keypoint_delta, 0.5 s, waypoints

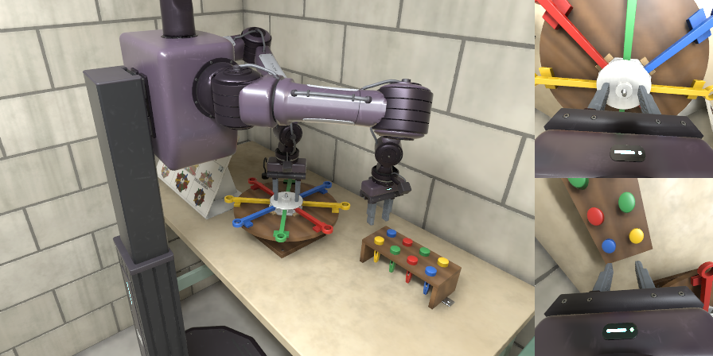R 304 622 915, 0 100 1, -92 0 -38, 40. L 51 608 1014, 0 100 0, -99 0 13, 52. Base. Camera 743, 0 47 88, 100 1 0

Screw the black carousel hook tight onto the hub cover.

R500500500500499499500499499 L494469530500500501500500500 B500500500
